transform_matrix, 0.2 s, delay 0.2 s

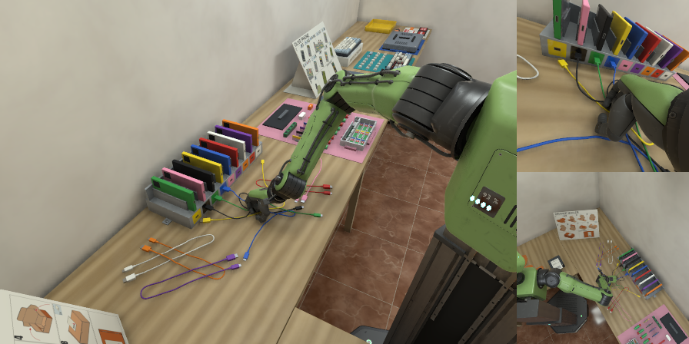R 198 -548 -3, 20 0 -98, 4 -100 0, 5, tips 17 33 106, 18 63 108, 6 43 74, -10 40 66. Base. Camera 576 95 789, -41 -66 -63, -84 54 -2
matrix: 0.979 0.039 0.198 0.198 0.039 -0.999 0.003 -0.548 0.198 0.004 -0.980 -0.003; gripper: 0.005; thumb: 0.017 0.033 0.106; index: 0.018 0.063 0.108; middle: 0.006 0.043 0.074; ring: -0.010 0.040 0.066
base: 0.000 0.000 0.000

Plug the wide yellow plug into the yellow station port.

matrix: 0.981 0.006 0.195 0.198 0.005 -1.000 0.006 -0.532 0.195 -0.005 -0.981 -0.006; gripper: 0.004; thumb: 0.017 0.032 0.106; index: 0.018 0.059 0.107
